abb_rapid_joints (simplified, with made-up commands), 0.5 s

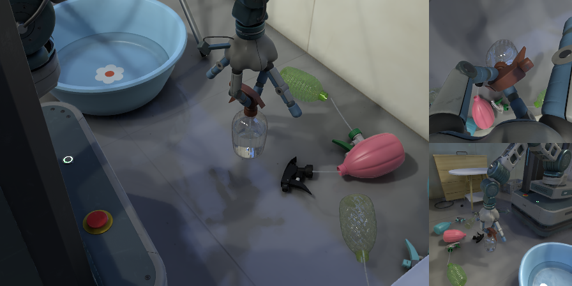R joints 63 22 59 85 6 36 -19, 149 -592 171, -9 -2 -100, 36 -93 -1, 14, tips 0 -18 156, 118 0 143, 0 15 156, -118 0 143. Torso joints 21. Camera -624 -83 966, 62 -33 -72, -47 -88 0
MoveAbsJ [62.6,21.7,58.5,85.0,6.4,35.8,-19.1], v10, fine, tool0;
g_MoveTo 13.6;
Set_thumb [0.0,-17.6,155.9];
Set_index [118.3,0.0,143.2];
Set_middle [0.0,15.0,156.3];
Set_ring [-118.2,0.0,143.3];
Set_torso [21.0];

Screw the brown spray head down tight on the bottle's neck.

MoveAbsJ [56.5,29.8,61.6,81.9,6.1,36.0,29.8], v80, fine, tool0;
g_MoveTo 0.0;
Set_thumb [0.0,9.5,139.3];
Set_index [105.1,0.0,152.0];
Set_middle [0.0,-22.7,126.8];
Set_ring [-105.0,0.0,152.0];
Set_torso [19.7];
